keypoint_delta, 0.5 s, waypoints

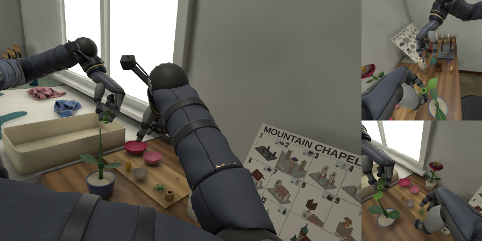R -66 252 554, -42 89 18, 40 0 92, 18, tips 15 23 124, 15 70 126, 6 44 74, -10 40 66, -21 39 59. L -193 249 640, -4 93 -37, -99 0 12, 4, tips 15 -34 124, 16 -61 125, 7 -45 63, -10 -43 56, -22 -41 51. Camera 503, 4 35 94, 99 -11 0

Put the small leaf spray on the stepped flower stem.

R500500500498500496502500504t500500500i500500500m500500499r500500500l500500499 L488502481512501498503501502t501491498i501509497m500500500r500500500l500500501
